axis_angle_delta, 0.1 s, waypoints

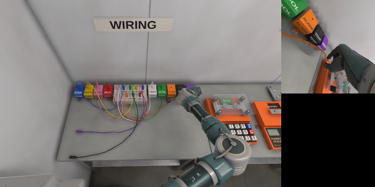R 603 -517 85, -9 -55 -83, 98 -18 2, 2, tips 15 35 125, 16 59 126, 7 45 63, -10 41 56, -22 42 51. Base. Camera 114 -176 910, 54 -2 -84, -2 -100 1

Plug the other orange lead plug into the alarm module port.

position: 1.6 1.8 1.3; rotation: 0.98 -0.19 -0.05 10.2; gripper: 0.0; thumb: 0.2 1.7 -0.5; index: 0.3 -1.8 -0.7; middle: 0.0 0.0 0.0; ring: 0.0 0.0 0.0; little: 0.0 0.0 0.0
base: 0.0 0.0 0.0
